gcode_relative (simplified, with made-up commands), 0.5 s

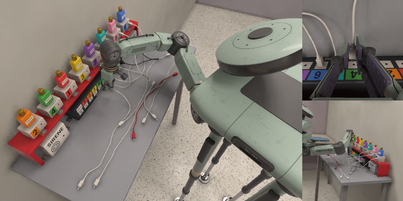R 647 218 72, 15 7 -99, -39 92 0, 13. Base. Camera -11 538 894, 45 -40 -80, -67 -74 0

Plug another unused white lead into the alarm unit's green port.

G91 G1 X19.0 Y9.7 Z-17.3 A-0.1 B0.1 C1.1 S0.0
